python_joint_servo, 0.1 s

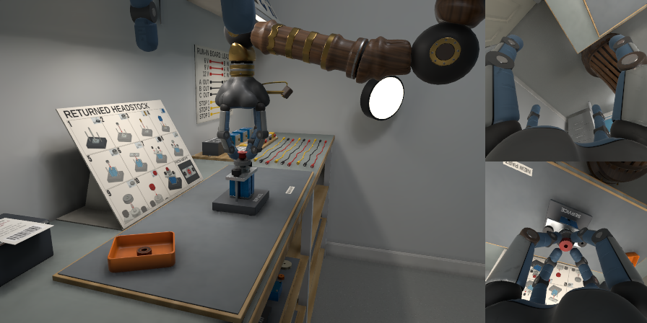R joints 8 3 10 102 -1 -105 -74, 533 -385 156, 0 0 -100, 56 83 0, 32, tips 0 -26 179, 26 0 179, 0 26 179, -26 0 178. L joints -66 62 96 120 -63 -99 37, 558 205 368, 0 0 -100, 0 -100 0, 195, tips 0 110 179, 110 0 179, 0 -110 179, -110 0 179. Torso joints 681. Base. Camera 412 435 322, 14 -96 -23, -99 -15 0
right.servo_j([0.144, 0.047, 0.168, 1.785, -0.011, -1.831, -1.286])
right.gripper.move(0.032)
right.move_thumb(0.000, -0.026, 0.179)
right.move_index(0.026, 0.000, 0.179)
right.move_middle(0.000, 0.026, 0.179)
right.move_ring(-0.026, 0.000, 0.178)
left.servo_j([-1.146, 1.085, 1.670, 2.091, -1.099, -1.727, 0.639])
left.gripper.move(0.195)
left.move_thumb(0.000, 0.110, 0.179)
left.move_index(0.110, 0.000, 0.179)
left.move_middle(0.000, -0.110, 0.179)
left.move_ring(-0.110, 0.000, 0.179)
torso.move(0.681)
base.move(0.000, 0.000, 0.000)

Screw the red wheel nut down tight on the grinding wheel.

right.servo_j([0.158, 0.048, 0.155, 1.783, -0.010, -1.831, -1.692])
right.move_thumb(0.000, -0.025, 0.178)
right.move_middle(0.000, 0.026, 0.178)
